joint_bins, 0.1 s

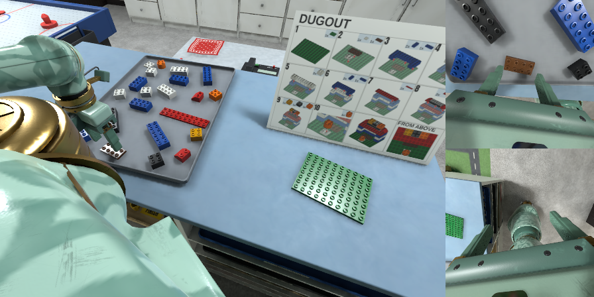R joints 158 75 -99 129 -112 148 -141, 339 -323 296, 0 0 -100, -63 -78 0, 110. L joints 103 139 -97 137 115 -98 50, 187 508 52, 0 0 -100, 38 -93 0, 62. Torso joints 180. Base. Head 50 51. Camera 190 58 445, 41 48 -78, 76 -65 0

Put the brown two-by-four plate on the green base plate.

129 128 128 128 128 129 127 255 134 128 119 127 119 130 126 144 127 128 128 128 128 128
